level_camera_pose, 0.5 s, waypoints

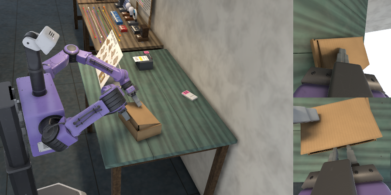R -43 1127 1351, 43 89 14, 45 -8 -89, 30. L 32 1120 1461, 58 72 -38, 16 -56 -81, 0. Base. Camera 1229, 4 59 81, 100 -7 0
R489782588543589514545492411030 L508780615558572462516444419000 B500500500

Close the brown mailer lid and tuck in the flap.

R489774576544589514545492411030 L508786615558572462516444419001
